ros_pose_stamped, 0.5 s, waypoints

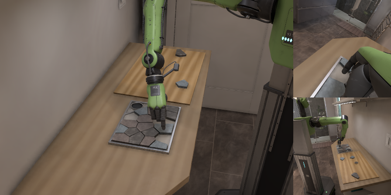R 318 -318 53, -12 15 -98, 79 62 0, 40, tips 15 8 124, 15 84 125, 7 44 74, -10 40 66. Base. Camera 1035 282 732, -61 -59 -53, -70 72 1
pose: {position: {x: 0.3176, y: -0.3179, z: 0.0534}, orientation: {x: -0.434, y: -0.895, z: -0.041, w: 0.087}}
gripper: {position: 0.0405}
thumb: {thumb_x: 0.0150, thumb_y: 0.0085, thumb_z: 0.1245}
index: {index_x: 0.0148, index_y: 0.0844, index_z: 0.1255}
middle: {middle_x: 0.0066, middle_y: 0.0435, middle_z: 0.0741}
ring: {ring_x: -0.0100, ring_y: 0.0402, ring_z: 0.0658}
base: {forward: 0.0000, left: 0.0000, turn_left: 0.000}

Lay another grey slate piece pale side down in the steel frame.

pose: {position: {x: 0.3176, y: -0.3181, z: 0.0599}, orientation: {x: -0.435, y: -0.895, z: -0.041, w: 0.088}}
gripper: {position: 0.0403}
thumb: {thumb_x: 0.0149, thumb_y: 0.0080, thumb_z: 0.1245}
index: {index_x: 0.0148, index_y: 0.0846, index_z: 0.1255}
middle: {middle_x: 0.0066, middle_y: 0.0435, middle_z: 0.0742}
ring: {ring_x: -0.0100, ring_y: 0.0402, ring_z: 0.0659}
